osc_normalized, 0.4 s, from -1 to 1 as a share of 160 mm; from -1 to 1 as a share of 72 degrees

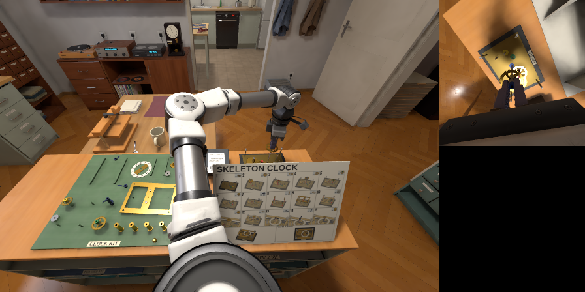R 754 -246 155, -1 -1 -100, -96 27 0, 11. Base. Camera 251 -2 661, 70 -2 -71, -3 -100 0

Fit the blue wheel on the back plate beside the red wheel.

[0.001, 0.001, -0.058, 0.000, 0.000, 0.000, 1.00, 0.000, 0.000, 0.000]
